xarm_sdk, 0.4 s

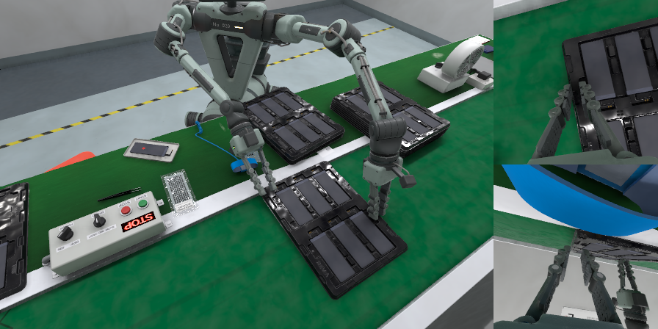R 737 317 45, 60 60 -53, -71 70 -1, 23. L 708 631 20, 27 26 -93, 71 -70 0, 16. Camera 1167 370 631, -63 -16 -76, -28 96 2
right.set_servo_cartesian([736.7, 317.1, 45.2, -179.0, 58.2, -133.9])
right.set_gripper_position(171)
left.set_servo_cartesian([707.6, 630.7, 19.8, 179.7, -22.1, 45.4])
left.set_gripper_position(119)

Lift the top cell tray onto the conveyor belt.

right.set_servo_cartesian([701.9, 282.5, 78.8, -179.2, 57.9, -133.9])
left.set_servo_cartesian([714.4, 636.8, 18.8, 179.8, -23.2, 45.3])
left.set_gripper_position(1)
